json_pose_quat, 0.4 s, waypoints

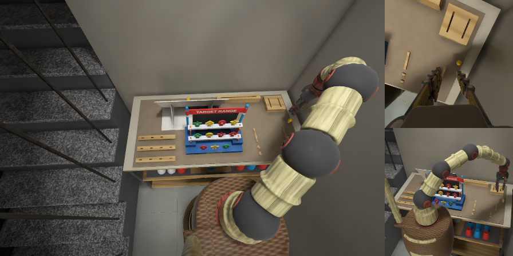R 541 -526 189, 0 1 -100, 32 -95 -1, 42. Base. Camera 43 175 1036, 48 -6 -88, -14 -99 0
{"arm": {"position": [0.541, -0.526, 0.189], "rotation": [0.006, -0.987, -0.162, 0.000], "gripper": 0.042}, "base": [0.000, 0.000, 0.000]}

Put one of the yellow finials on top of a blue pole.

{"arm": {"position": [0.555, -0.571, 0.128], "rotation": [-0.002, -0.995, -0.104, 0.001]}}
